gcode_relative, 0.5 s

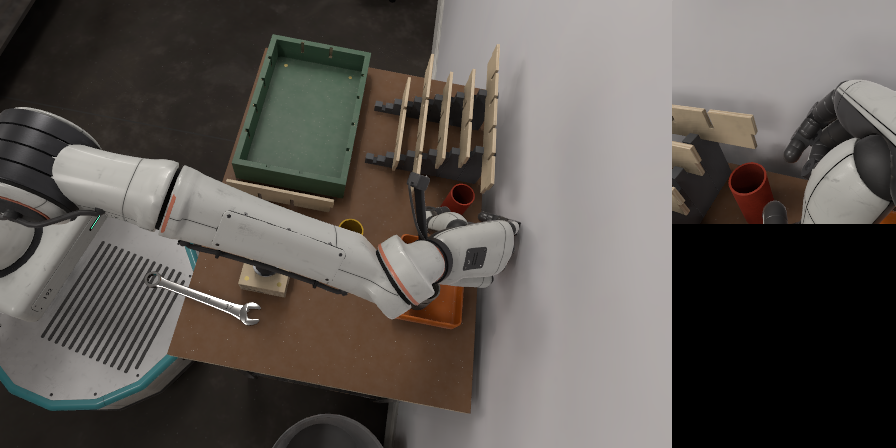R 845 328 77, -11 66 -74, 97 22 5, 30, tips 22 29 159, 23 98 161, 9 62 106, -14 57 94, -30 56 85. Camera 701 -68 772, -8 39 -92, 93 36 7

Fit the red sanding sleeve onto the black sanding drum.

G91 G1 X-6.5 Y-0.9 Z2.8 A-4.0 B0.0 C-5.8 S35.6
M100 (index) -1.0 4.9 -0.3
